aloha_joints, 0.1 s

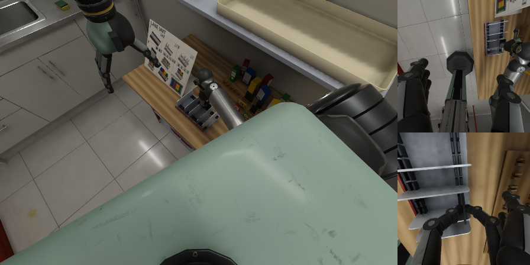R joints 9 8 3 89 -1 -96 73, 523 -344 84, 3 -14 -99, 24 -96 14, 0, tips 0 -9 144, 23 78 145, 0 7 146, -23 78 145. L joints 130 3 -110 92 -71 39 -91, 484 -39 503, 0 0 -100, 0 -100 0, 126, tips 0 76 145, 23 -74 147, 0 -74 147, -23 -74 147. Torso joints 917. Base. Head -31 66. Camera 106 -32 820, 35 -21 -91, -52 -86 0
[2.275, 0.052, -1.919, 1.612, -1.235, 0.689, -1.588, 1.00, 0.000, 0.076, 0.145, 0.023, -0.074, 0.147, 0.000, -0.074, 0.147, -0.023, -0.074, 0.147, 0.155, 0.148, 0.047, 1.547, -0.009, -1.667, 1.267, 0.00, 0.000, -0.009, 0.144, 0.023, 0.078, 0.145, 0.000, 0.007, 0.146, -0.023, 0.078, 0.145, 0.917, 0.000, 0.000, 0.000, -0.543, 1.151]

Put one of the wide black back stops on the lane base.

[2.275, 0.052, -1.919, 1.612, -1.235, 0.690, -1.588, 1.00, 0.000, 0.076, 0.145, 0.023, -0.074, 0.147, 0.000, -0.074, 0.147, -0.023, -0.074, 0.147, 0.155, 0.148, 0.048, 1.546, -0.009, -1.666, 1.267, 0.00, 0.000, -0.010, 0.144, 0.023, 0.078, 0.145, 0.000, 0.008, 0.146, -0.023, 0.078, 0.145, 0.917, 0.000, 0.000, 0.000, -0.542, 1.150]
